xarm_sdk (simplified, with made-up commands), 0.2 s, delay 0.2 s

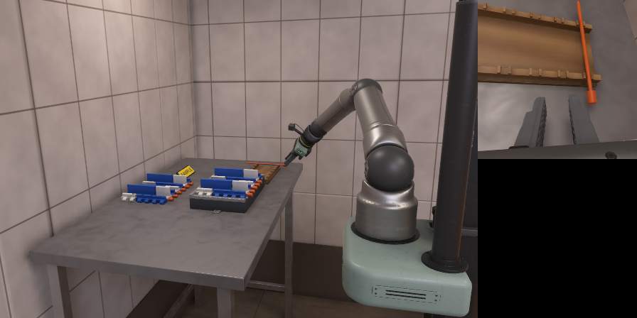R 384 -699 65, 63 -30 -72, -4 -94 35, 24. Base. Camera 149 1017 507, 25 -94 -24, -97 -25 -2
arm.set_servo_cartesian([383.8, -698.9, 65.2, 154.2, -36.7, 13.6])
arm.set_gripper_position(183)
base.move(0.0, 0.0, 0.0)

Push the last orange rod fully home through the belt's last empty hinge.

arm.set_servo_cartesian([375.9, -751.7, 53.2, 149.2, -35.6, 16.1])
base.move(0.0, 0.1, 0.0)
